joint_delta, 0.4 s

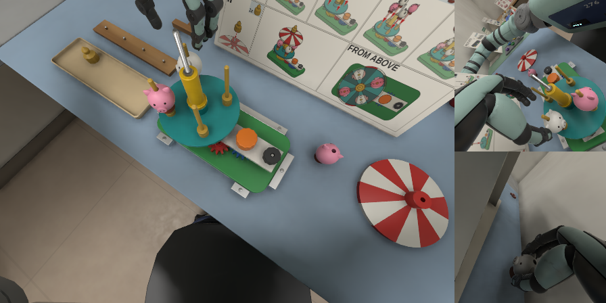R joints 81 92 -48 89 133 -46 -19, 691 -338 50, 27 21 -94, 73 58 34, 28, tips 13 17 105, 20 56 105, 5 58 106. L joints 111 56 -41 101 161 -111 2, 486 62 156, 0 0 -100, 42 91 0, 47, tips 13 -9 104, 21 -68 106, 6 -69 105. Torso joints 38. Base. Head 1 46. Camera 296 0 290, 29 1 -96, 1 -100 -1

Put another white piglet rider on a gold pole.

R494530518501530474481485t500509499i500497499m500496499 L500500500500500500500501t500500500i500500500m500500500
